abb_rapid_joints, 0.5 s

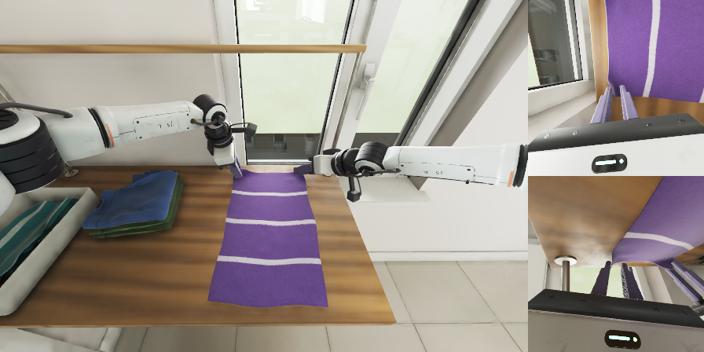R joints 94 39 -117 87 -110 18 54, 665 -126 32, 61 44 -65, -33 90 30, 24. L joints 93 17 -105 62 -88 61 -38, 661 88 34, 31 -13 -94, -95 -12 -30, 20. Torso joints 273. Base. Head 0 42. Camera 154 0 469, 74 0 -67, 0 -100 0
T_ROB_R: MoveAbsJ [93.9,38.8,-117.5,86.5,-110.3,18.2,54.0], vmax, fine, tool0;
T_ROB_R: g_MoveTo 24.4;
T_ROB_L: MoveAbsJ [93.3,16.6,-104.8,61.5,-88.5,61.0,-38.1], vmax, fine, tool0;
T_ROB_L: g_MoveTo 19.7;
Set_torso [273.4];
Set_base [0.0,0.0,0.0];
Set_head [0.0,42.0];

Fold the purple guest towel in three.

T_ROB_R: MoveAbsJ [94.0,40.1,-116.6,87.7,-114.7,21.0,56.6], vmax, fine, tool0;
T_ROB_L: MoveAbsJ [94.2,16.9,-107.3,64.6,-94.8,56.7,-32.6], vmax, fine, tool0;
Set_head [-0.1,42.0];
